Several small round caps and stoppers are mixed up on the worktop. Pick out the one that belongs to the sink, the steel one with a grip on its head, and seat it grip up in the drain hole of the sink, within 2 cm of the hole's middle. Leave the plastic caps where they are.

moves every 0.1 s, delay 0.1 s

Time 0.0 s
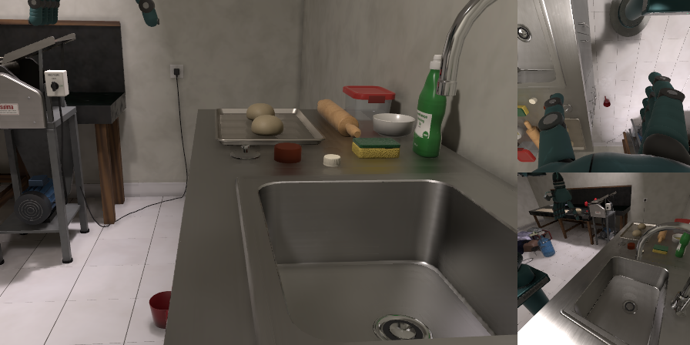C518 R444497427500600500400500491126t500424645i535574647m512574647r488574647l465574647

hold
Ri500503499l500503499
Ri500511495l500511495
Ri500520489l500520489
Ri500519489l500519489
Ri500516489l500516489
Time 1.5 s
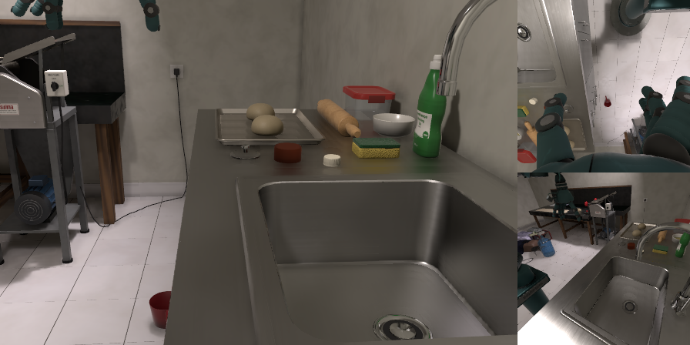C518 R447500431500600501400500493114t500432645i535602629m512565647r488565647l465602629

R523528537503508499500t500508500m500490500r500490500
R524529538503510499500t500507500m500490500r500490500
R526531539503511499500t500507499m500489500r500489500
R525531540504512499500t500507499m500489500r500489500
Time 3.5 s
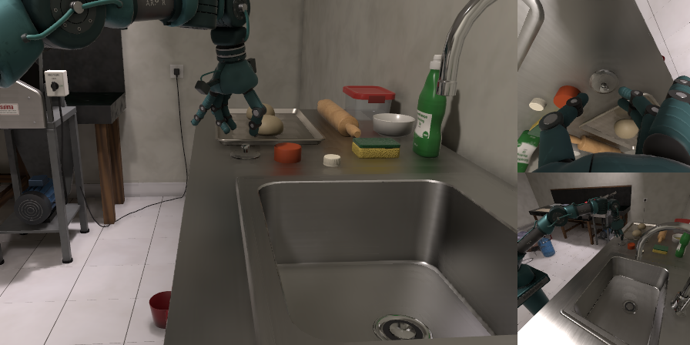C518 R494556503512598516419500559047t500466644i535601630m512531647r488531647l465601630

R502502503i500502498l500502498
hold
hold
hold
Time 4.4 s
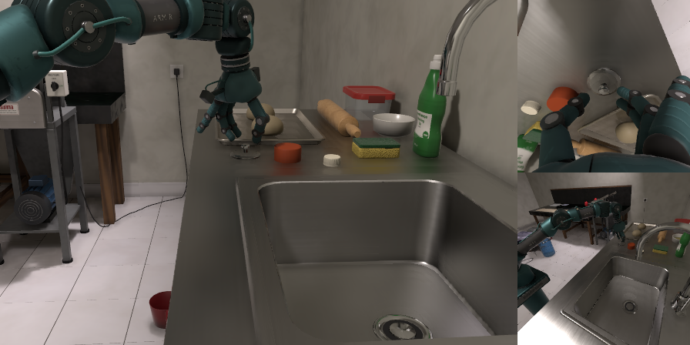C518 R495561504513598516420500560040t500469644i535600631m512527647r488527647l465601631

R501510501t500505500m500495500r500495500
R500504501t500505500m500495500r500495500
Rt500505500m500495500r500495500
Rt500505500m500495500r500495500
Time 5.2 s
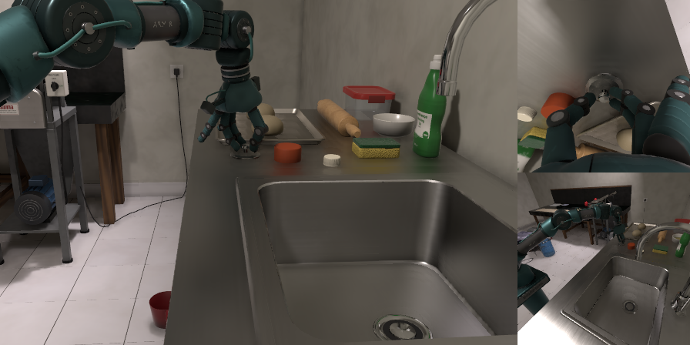C518 R495565505513598517420500560018t500479644i535600632m512516647r488516647l465600632

Rt500505500m500495500r500495500
Rt500501500m500494500r500494500
Rt500504499i500502498m500497499r500497499l500502498
R500501500t500510496i500499500m500493496r500493496l500499500
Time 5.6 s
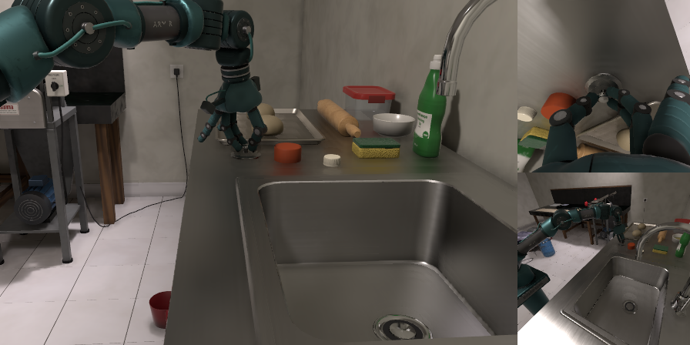C518 R495564505513598517420500560013t500481645i535600632m512512647r488512648l465600632

Rt500517493i500496503m500489494r500489494l500496503
Rt500517492i500495504r500488494l500495504
Rt500517493i500496503m500488495r500488495l500496503
Ri500497502l500497502
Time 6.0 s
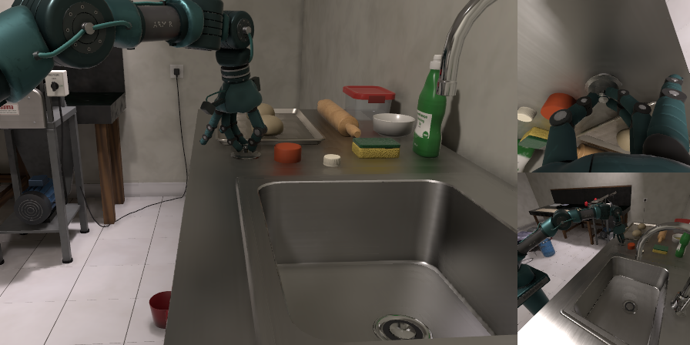C518 R495565505513598517420500560010t500483644i535592638m512511646r488511646l465592638

Ri500498501l500498501
Ri500499500l500499500
R500498500
R501493498
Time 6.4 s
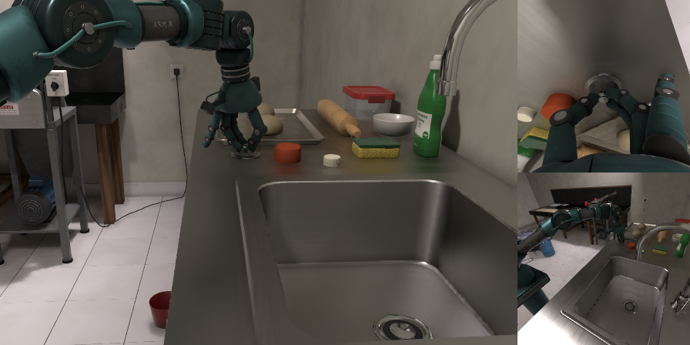C518 R495565505513598517420500560010t500483644i535585642m512511646r488511646l465585642

R503485495
R507474489
R512467482501501500500
R520469470501503500500
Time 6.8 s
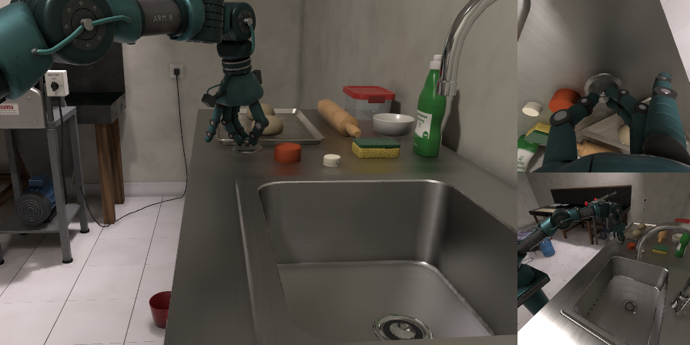C518 R497557502513598517420500560010t500483644i535584643m512511646r488511646l465584643

R526478461500505501500
R529488455500507501500
R530496453501508501500
R531499452501509500500
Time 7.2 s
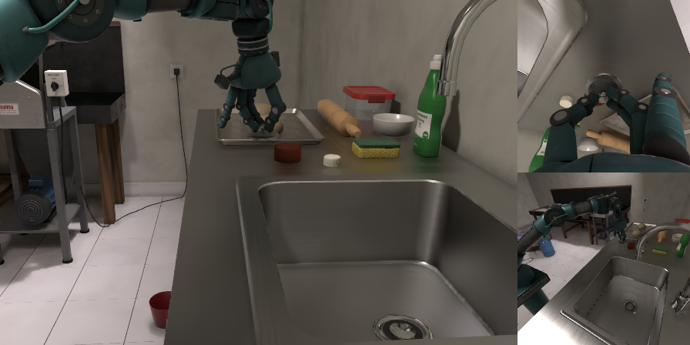C518 R507550486513598517425499566010t500483644i535584643m512511646r488511646l465584643

R531501452500510500500
R531500451500511501500
R531500452501511501500
R531500452501511501500
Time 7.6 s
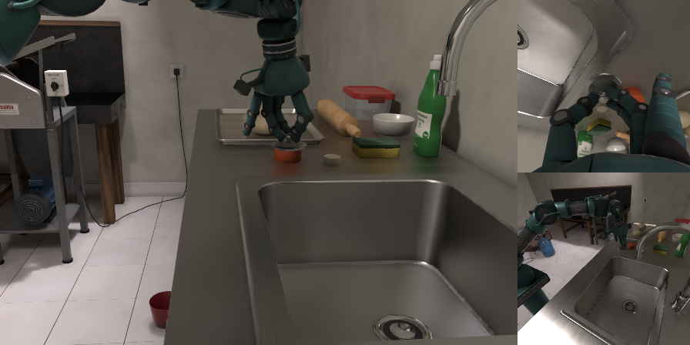C518 R520550466515598516435498576010t500483644i535584643m512511646r488511646l465584643

R530502453500511500500
R531506453500511500500
R530512454501511501500
R529520456501511501500
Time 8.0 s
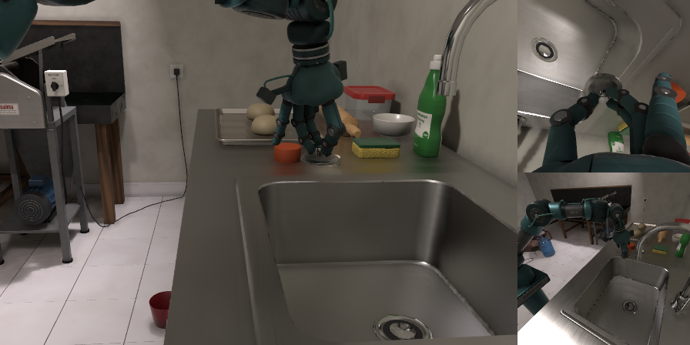C518 R533551447517598514447496585010t500483644i535584643m512511646r488511646l465584643

R526527459500510500500
R524534463500509500500
R522540467500508500500
R518546473500506500500
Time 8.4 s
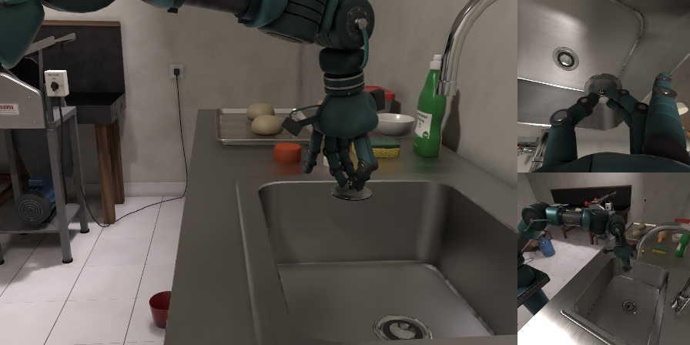C518 R542561432517598513458495591010t500483644i535584643m512511646r488511646l465584643

R514549478500505500500
R511549482
R509546487
R507539490
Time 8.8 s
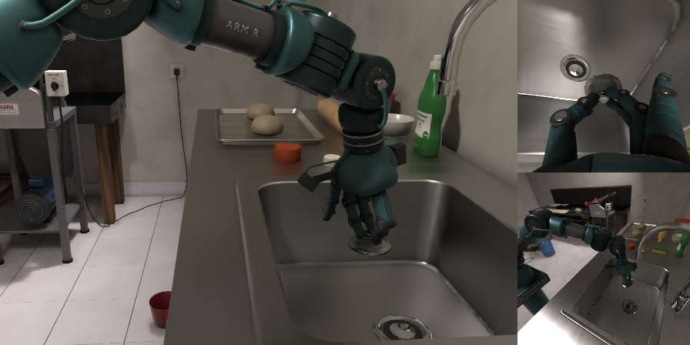C518 R549583422518598512465495594010t500483644i535584643m512511646r488511646l465584643

R505530492
R503522495
R502513497
R501507499
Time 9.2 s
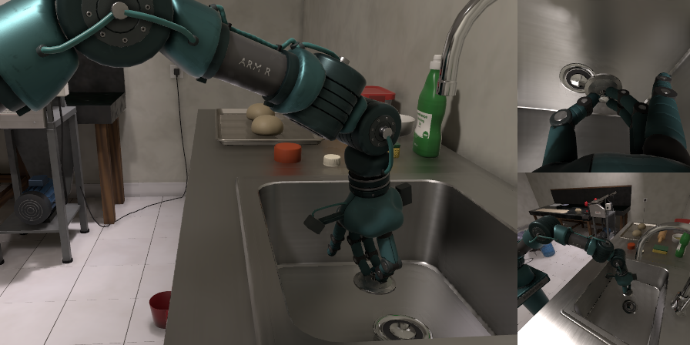C518 R551593419518598512465495593010t500483644i535584643m512511646r488511646l465584643

hold
hold
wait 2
R503501496
R506503492
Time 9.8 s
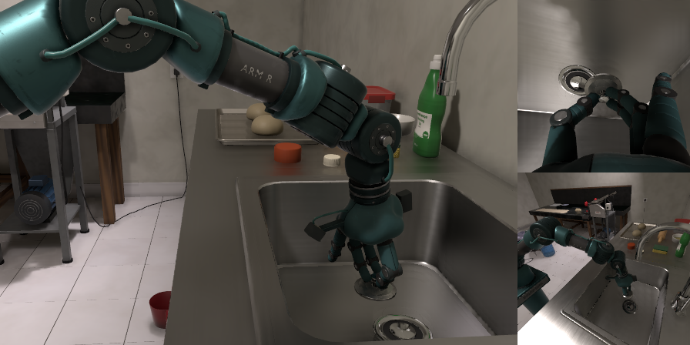C518 R551595419518598512465495593010t500483644i535584643m512511646r488511646l465584643

R511507485
R515510481
R516513480501501501500
R514515483
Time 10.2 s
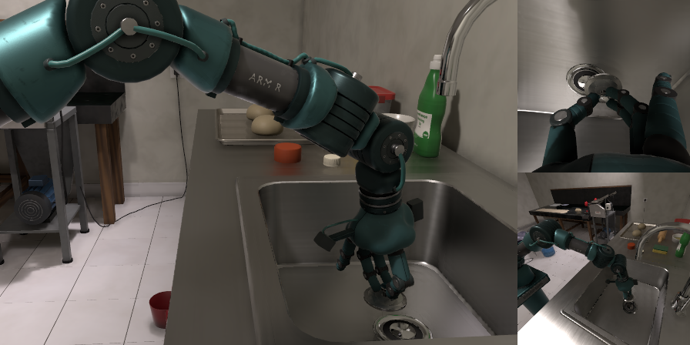C518 R556598412518598512465495594010t500483644i535584643m512511646r488511646l465584643

R510516487
R507517491
R504515495
R502513498
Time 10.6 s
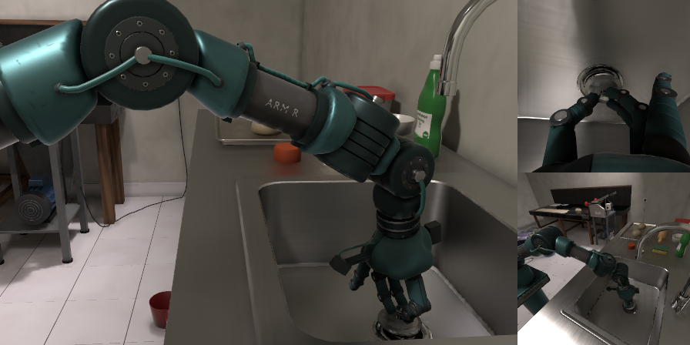C518 R560605407517598513466494594010t500483644i535584643m512511646r488511646l465584643

R501508499
R500505499
R500504500
Rt500515494r500486494
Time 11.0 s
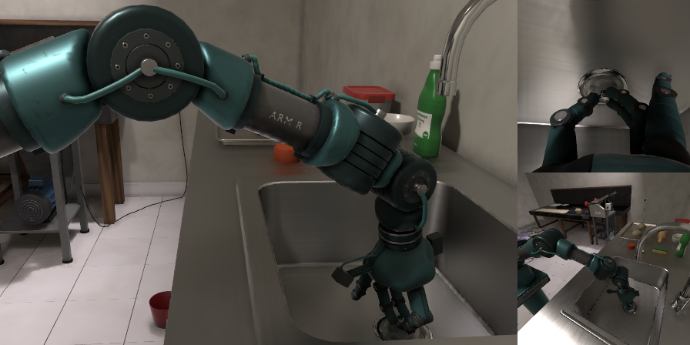C518 R560607407518598513466494594010t500484643i535584643m512511646r488512646l465584643

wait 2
R500503500t500507497i500502499m500494497r500493497l500502499
R500502500t500501500i500501500m500499500r500499500l500501500
R500500500t500499500m500501500r500501500
R500497500
R500492500t500499500i500499500r500501500l500499500
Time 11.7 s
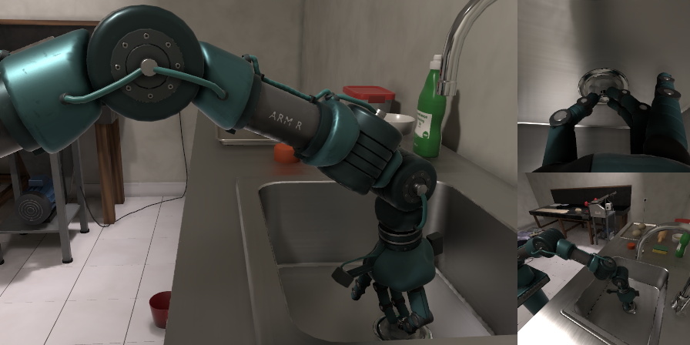C518 R560607407517598513466494594013t500482644i535584643m512513647r488514647l465584643

R499485501t500499500i500501500m500501500l500501500
R496475505t500495500i500503498m500506500r500506500l500503498
R491468511t500491500i500511493m500511499r500510499l500511493
R483464521t500488501i500512492m500513500r500512500l500512492
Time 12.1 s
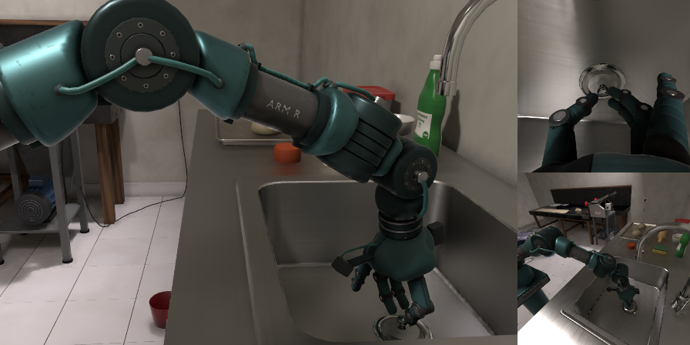C518 R559600408518598513466494594019t500480644i535586642m512516647r488517647l465586642

R477463528t500487500i500510493m500512500r500512500l500510493
R476460530t500486500i500506495m500512500r500512500l500506495
R479456527t500486500i500505496m500512500r500512500l500505496
R483452523t500486500m500512500r500512500
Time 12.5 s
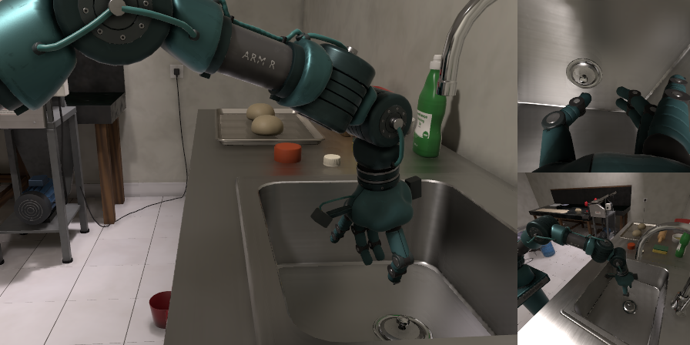C518 R550584419518598513466494594047t500467644i535597634m512532646r488532647l465597634

R487451520t500486500i500504497m500512500r500512500l500504497
R490453516t500486500i500504496m500511500r500511500l500504496
R491456513t500486500m500511500r500511500
R493463510t500486500i500504497m500511500r500511500l500504497
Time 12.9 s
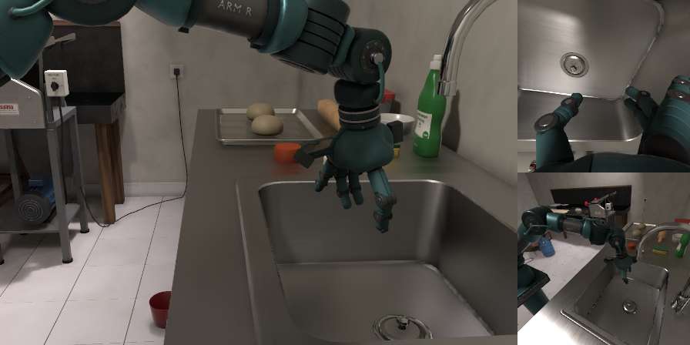C518 R545565426518598513466494594075t500452645i535600632m512546647r488545647l465600632

R495470508t500486500i500503498m500512500r500512500l500503498
R497480505t500485500i500503497m500512500r500512500l500503497
R498487503t500487500i500501499m500512500r500512500
R499494502t500488500i500502498m500511500r500511500l500502498
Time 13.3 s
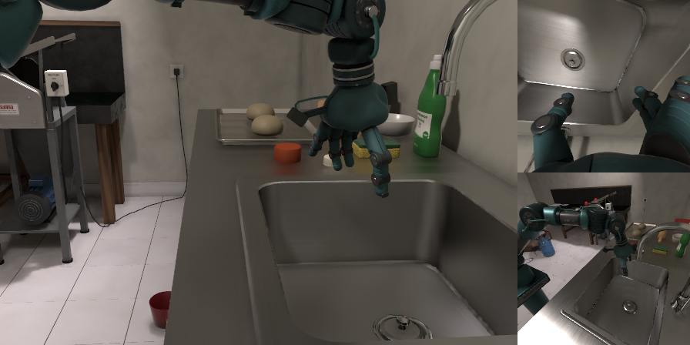C518 R543554429517598513466494594105t500437645i535601631m512560647r488560647l465601631

Rt500488499m500511499r500511499
Rm500508499r500508499
Rm500504500
hold
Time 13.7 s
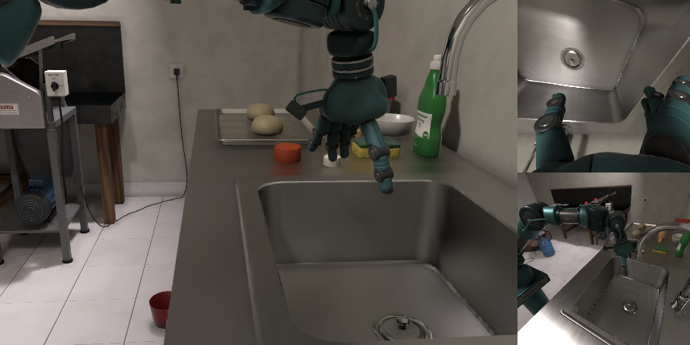C518 R543553430517598513466494594126t500425644i535601631m512573646r488573646l465601631

Rt500499500
hold
hold
hold
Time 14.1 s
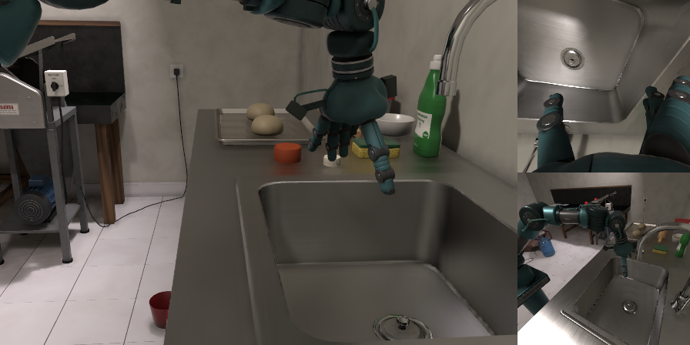C518 R543553430517598513466494594126t500424644i535601631m512574646r488574646l465601631

hold
hold
hold
hold
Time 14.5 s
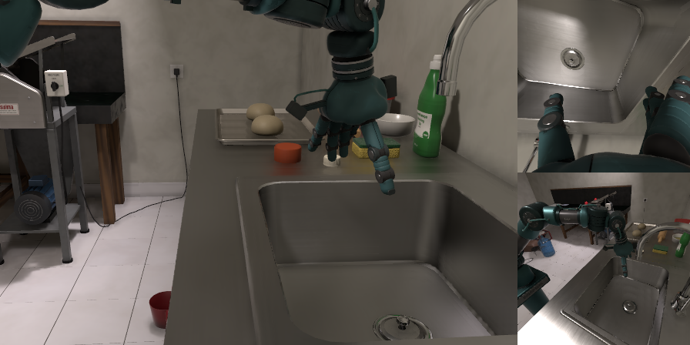C518 R543553430517598513466494594126t500424644i535601631m512574647r488574646l465601631

done
